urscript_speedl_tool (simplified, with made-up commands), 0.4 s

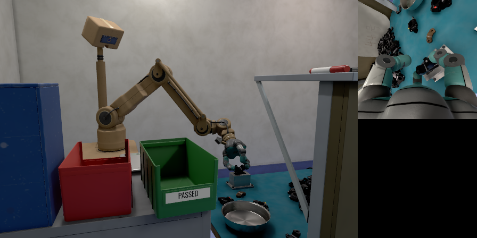R 260 351 1014, 20 57 -80, -16 82 55, 44, tips 0 -24 116, 32 18 119, -32 18 119. Camera 453, 0 15 99, 100 1 0

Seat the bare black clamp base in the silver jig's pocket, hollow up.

speedl(in_tool([0.000, 0.009, 0.020, 0.00, 0.00, 0.00]), a=5)
rq_move(198)
set_thumb([0.000, 0.000, 0.000])
set_index([0.000, 0.000, 0.000])
set_middle([0.000, 0.000, 0.000])
